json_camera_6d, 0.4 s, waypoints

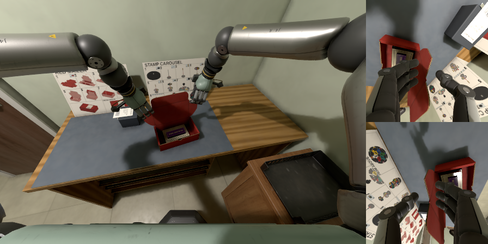R 63 -132 653, -30 50 81, 8 86 -50, 35, tips 0 -27 145, 23 26 147, 0 26 147, -23 26 147. L -184 -60 589, 12 37 92, -59 -72 37, 36, tips 0 28 145, 23 -26 146, 0 -26 146, -23 -26 146. Base. Head 0 48. Camera 612, 0 -67 -74
{"right": {"position": [0.063, -0.132, 0.653], "rotation": [0.949, 0.087, 0.302, 0.082, 0.859, -0.505], "gripper": 0.035, "thumb": [0.000, -0.027, 0.145], "index": [0.023, 0.026, 0.147], "middle": [0.000, 0.026, 0.147], "ring": [-0.023, 0.026, 0.147]}, "left": {"position": [-0.184, -0.060, 0.589], "rotation": [-0.800, 0.584, -0.135, -0.588, -0.720, 0.369], "gripper": 0.036, "thumb": [0.000, 0.028, 0.145], "index": [0.023, -0.026, 0.146], "middle": [0.000, -0.026, 0.146], "ring": [-0.023, -0.026, 0.146]}, "base": [0.000, 0.000, 0.000], "head": [0.000, 0.838]}

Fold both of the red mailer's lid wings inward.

{"right": {"position": [0.060, -0.106, 0.680], "rotation": [0.957, 0.258, 0.133, -0.138, 0.807, -0.574], "gripper": 0.036, "thumb": [0.000, -0.028, 0.145], "index": [0.023, 0.026, 0.146], "middle": [0.000, 0.026, 0.146], "ring": [-0.023, 0.026, 0.146]}, "left": {"position": [-0.179, -0.037, 0.620], "rotation": [-0.648, 0.714, -0.264, -0.755, -0.557, 0.347], "gripper": 0.036, "thumb": [0.000, 0.028, 0.145], "index": [0.023, -0.025, 0.147], "middle": [0.000, -0.026, 0.146], "ring": [-0.023, -0.026, 0.146]}, "base": [0.000, 0.000, 0.000], "head": [-0.001, 0.838]}
